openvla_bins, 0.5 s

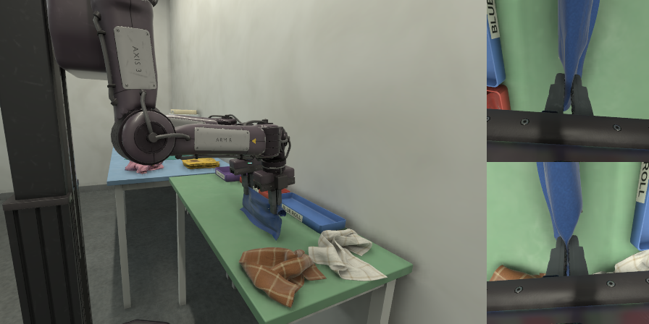R 94 138 734, 7 96 26, 90 -17 40, 3. L 18 102 890, 7 97 25, -90 17 -40, 8. Base. Camera 365, 3 -98 -21

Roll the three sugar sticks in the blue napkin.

167 109 143 136 131 111 6 168 109 144 137 132 112 18 128 128 128
